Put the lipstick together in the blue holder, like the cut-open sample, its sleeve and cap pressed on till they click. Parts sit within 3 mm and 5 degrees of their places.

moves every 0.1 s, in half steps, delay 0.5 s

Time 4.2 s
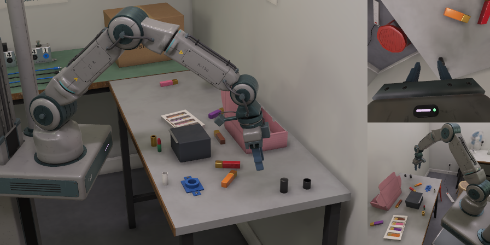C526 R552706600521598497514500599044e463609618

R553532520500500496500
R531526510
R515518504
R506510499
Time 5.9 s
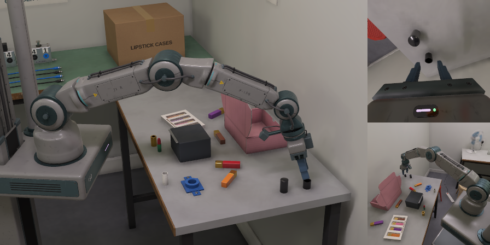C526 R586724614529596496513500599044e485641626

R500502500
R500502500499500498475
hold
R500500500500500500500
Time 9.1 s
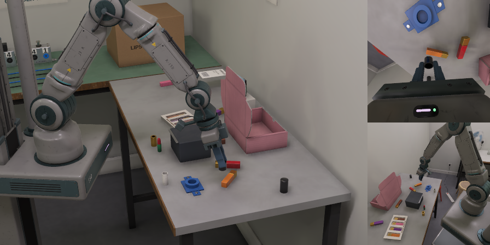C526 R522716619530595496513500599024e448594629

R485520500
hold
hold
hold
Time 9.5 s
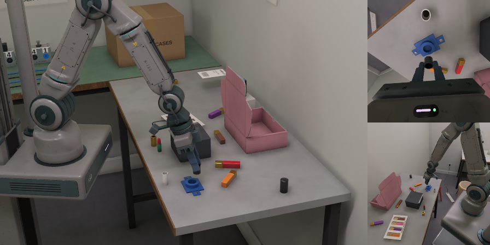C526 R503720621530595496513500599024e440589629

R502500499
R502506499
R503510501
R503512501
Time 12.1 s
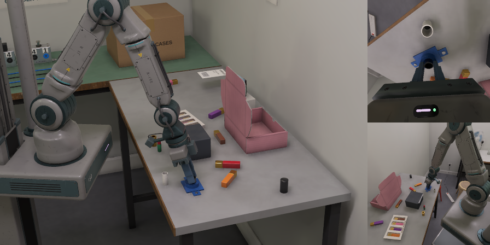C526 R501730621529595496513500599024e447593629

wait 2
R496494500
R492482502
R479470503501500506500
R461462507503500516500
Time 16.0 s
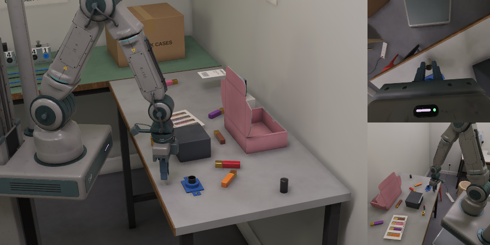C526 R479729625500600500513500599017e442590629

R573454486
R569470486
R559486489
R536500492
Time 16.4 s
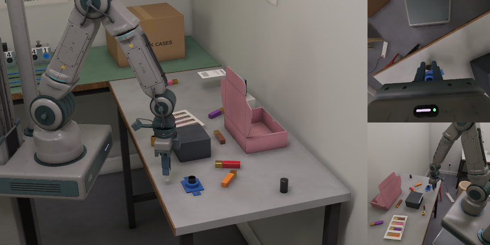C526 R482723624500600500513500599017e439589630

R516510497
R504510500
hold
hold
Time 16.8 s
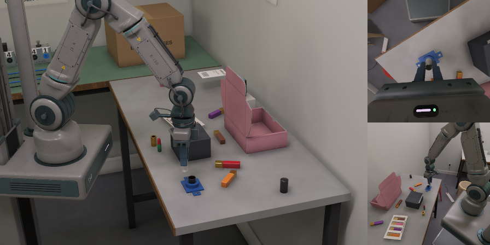C526 R496715621499600500513500599017e439589629

hold
R500502500
R500508500
R499510498
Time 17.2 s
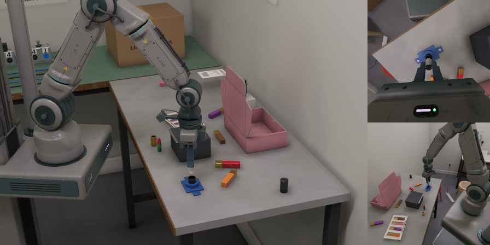C526 R500716621500600500513500599017e443591629

R499512498
R500512500
R500512500
R500510500499500498500
R500508500
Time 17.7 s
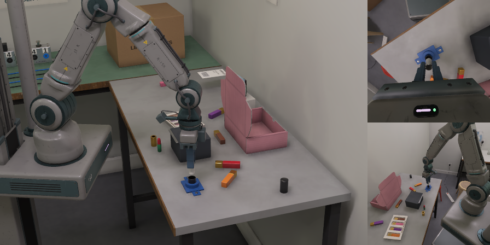C526 R500717621500600500513500599017e443591628

R502506499
R502506499
R502506499
R500506500
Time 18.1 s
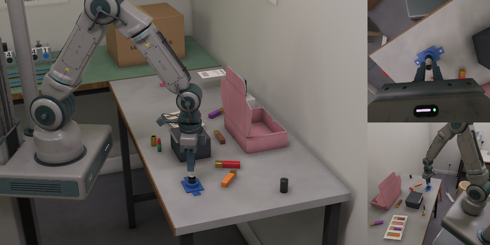C526 R500720621500600500513500599017e445592628

R500510500
R500500500
hold
hold
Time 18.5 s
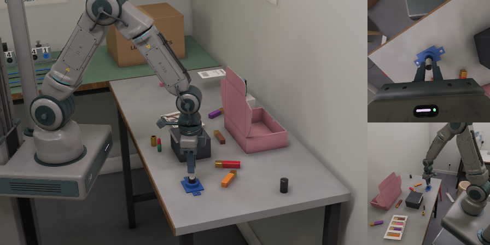C526 R500721621500600499513501599017e446593628

hold
hold
hold
R500496500
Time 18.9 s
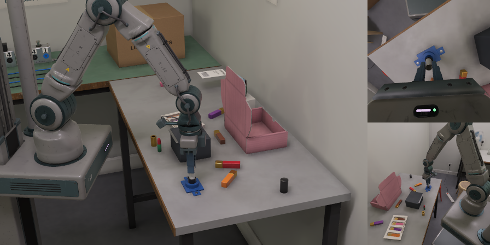C526 R500721621500600499513501599017e446593628

R500490500501500502500
R500482500
R498478501
R498482501501500502500
R498488501
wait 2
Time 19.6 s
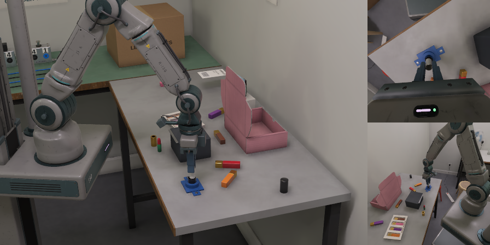C526 R500720621500600500513500599017e446593628

hold
R499502498
R499508498
R498512501
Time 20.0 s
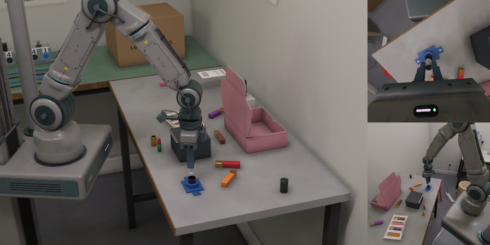C526 R500717621499600500513500599017e443591628

R498512501
R500510500
R500512500
R500512500
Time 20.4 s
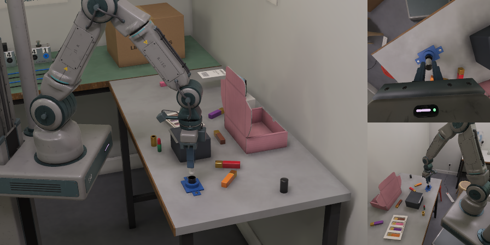C526 R500717621499600500513500599017e443591628

R500508500
R500506500501500497500
R502506499
hold
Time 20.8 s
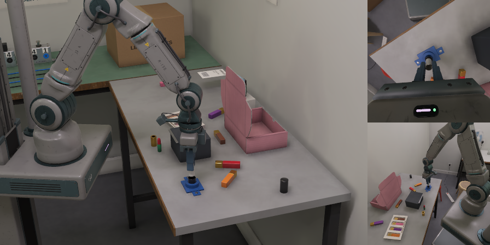C526 R500719621499600500513500599017e445592628

R500504500
R500508500
R500510500
R500512500
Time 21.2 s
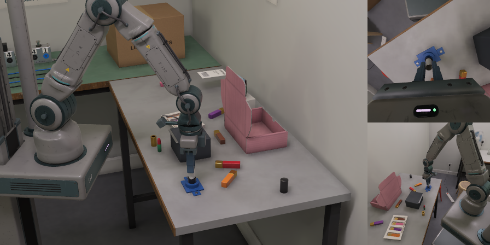C526 R500721621500600500513500599017e446593628

R500512500
R500512500
R500510500
R500508500
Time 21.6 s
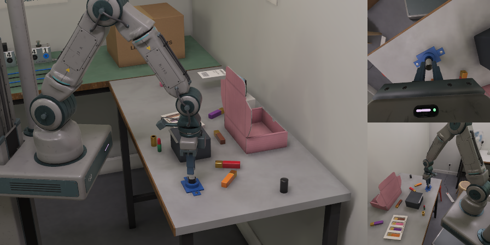C526 R500723621500600501513499599017e447593627

R500506500
R500504500
R500504500
R500504500
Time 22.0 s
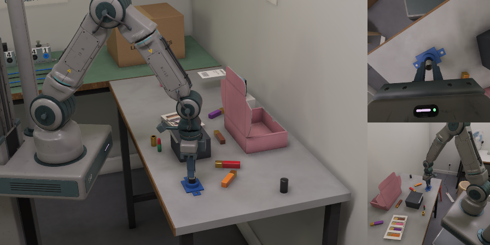C526 R500725621500600501513499599017e449595627

R500506500
R500500500
hold
hold
hold
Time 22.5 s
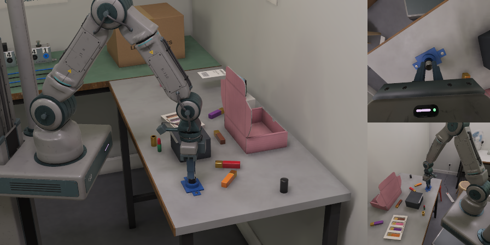C526 R500726621500600501513499599017e450595627

hold
hold
R500500500500500500514
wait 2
R500492500
R500482500
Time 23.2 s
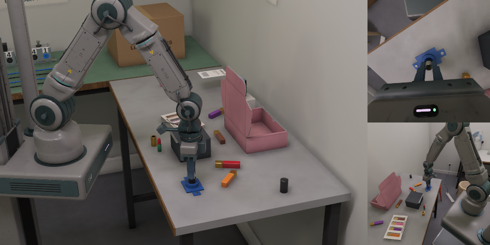C526 R500726621500600501513499599017e450595627

R498462505
R493440514
R482434537500496500500
R468442565500492500500
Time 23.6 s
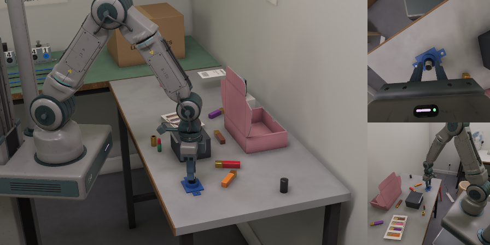C526 R500726621500600501513499599031e450595627

R458460587498488501500
R455476595498486501500
R453490599501486502500
R453498599503486501500
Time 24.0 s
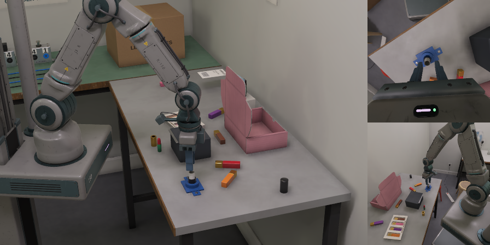C526 R499717623500600501513499599031e444592628

R453504599500486500500
R453506599500488500500
R454510596500488500500
R456516591500488500500
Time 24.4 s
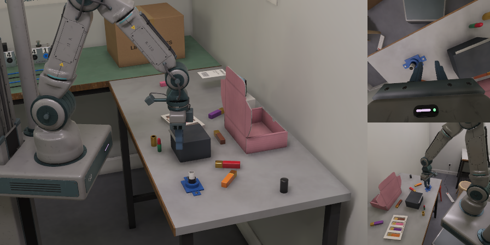C526 R490709641500600500504500600031e432585636

R462524577502488499500
R474532558
R484530536501496502500
R492524517
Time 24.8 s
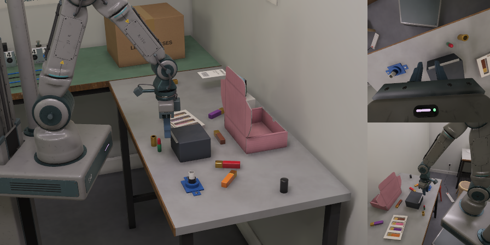C526 R480710662500600500495500600031e427583643

R498514505
hold
R500502500
hold
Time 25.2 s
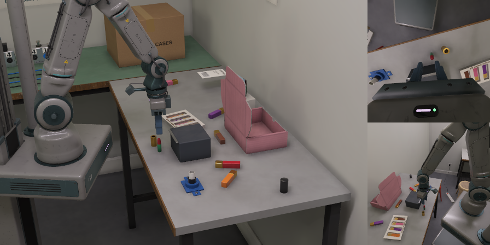C526 R473715677500600500488500599031e429584649

R500500500502500499497
R500504500
R500510500500500500497
R501520502
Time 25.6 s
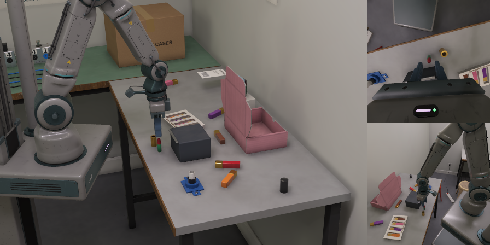C526 R472718678500600500487500599031e432586651

R503528501499500498497
R503526501
R500518500500500500500
hold
R500504500
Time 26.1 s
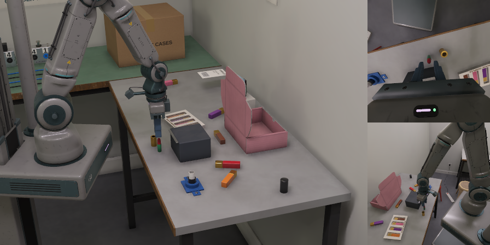C526 R472719678500600500487500599026e433586651

R500502500500500500497
hold
R500500500500500500497
hold
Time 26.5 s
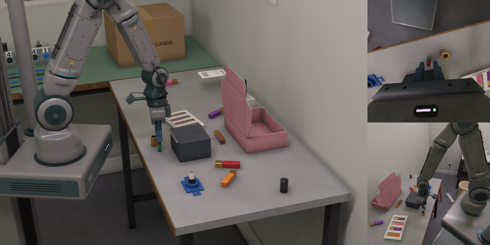C526 R472724679500600500487500599023e437588654

R500500500500500500497
hold
R500500500500500500497
hold
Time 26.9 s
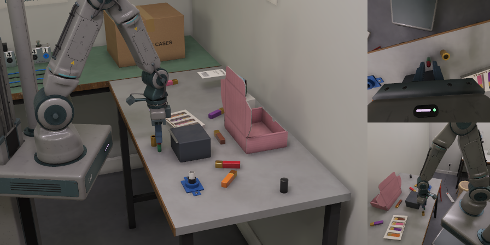C526 R472725679500600500487500599020e438589654

R500500500500500500497
hold
hold
hold
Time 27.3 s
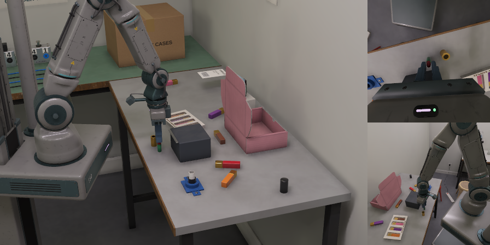C526 R472725679500600500487500599014e438589654

R499488498
R499476494
R498460477500502500500
R500450456500504500500
R501448429500508500500
R502456409498510501500
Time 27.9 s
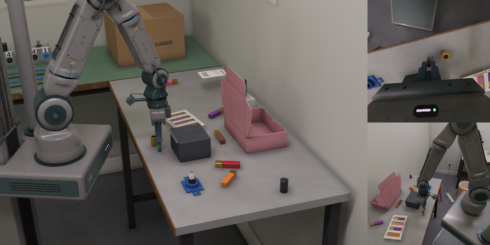C526 R472725679500600500487500599011e438589654

R511466398498512501500
R519472397498512501500
R530476398498512501500
R541480402498512501500
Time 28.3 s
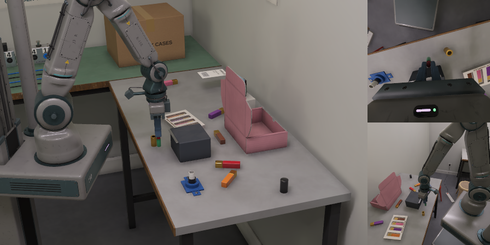C526 R472716672500600500489500599011e430585649

R554484407498514501500
R564484414498514501500
R571486424498512501500
R570490433498510501500
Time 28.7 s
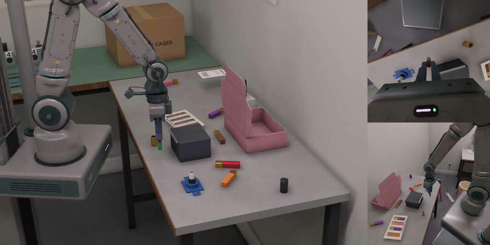C526 R475709651500600499498501600011e421581641

R561502446498508501500
R548510461499506498500
R529516478499504498500
R513514490
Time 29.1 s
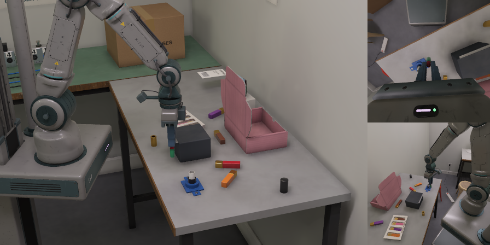C526 R487705632499600499508501600011e425583636

R503510497
hold
R500500500
hold
